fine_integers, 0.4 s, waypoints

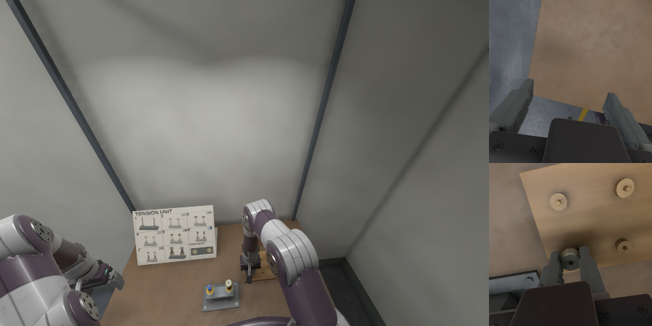R 393 -132 38, 0 -1 -100, -13 -99 1, 25. L 380 429 237, 0 0 -100, 0 -100 0, 94. Base. Camera 30 -18 959, 81 -19 -56, -23 -97 0
39333,-13175,3818,31295,-2029,-57,2476,38016,42905,23727,31396,-1,-34,9400,0,0,0

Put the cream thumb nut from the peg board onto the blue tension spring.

39317,-13159,5408,31338,-1891,-63,1885,38031,42904,23725,31394,0,-39,9400,-6,5,0
